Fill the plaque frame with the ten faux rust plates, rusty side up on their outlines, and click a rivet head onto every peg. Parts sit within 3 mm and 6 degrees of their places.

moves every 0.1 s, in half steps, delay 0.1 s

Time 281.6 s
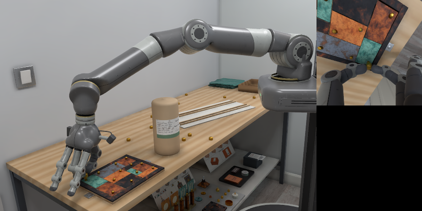C516 R431617472488599496466492406010t500482658i530615665m500515660r470615664e525516511

R500508500i500496503r500492505
R500508500i500494504m500490496r500492505
R500508500502500499500i500492505m500490495r500492505
R500506500i500495503r500492505
R500504500504500499500i500495503r500493503
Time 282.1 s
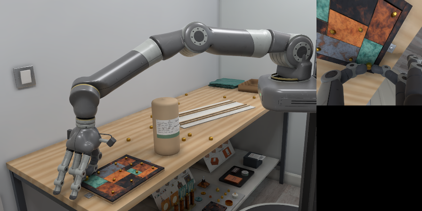C516 R431620472489599497466493406010t500482658i530607670m500515660r470603672e525518511

R500510500504500499500i500494503r500496502
R500518500r500497501
R500524500i500495502r500496501
R499526502i500495502
R499526502i500495502r500498501
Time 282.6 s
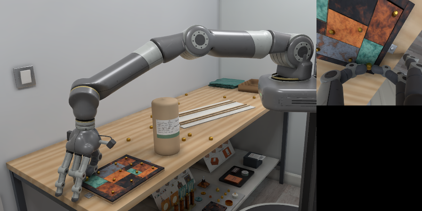C516 R431621472489599499466495406011t500482657i530599674m500516659r470595676e525521509

hold
Ri500497502
hold
Rt500505499i500499500m500492498
R501516502t500502500i500500499m500497500
R501508502t500499500i500501499m500501500
R499500502t500498500m500502500
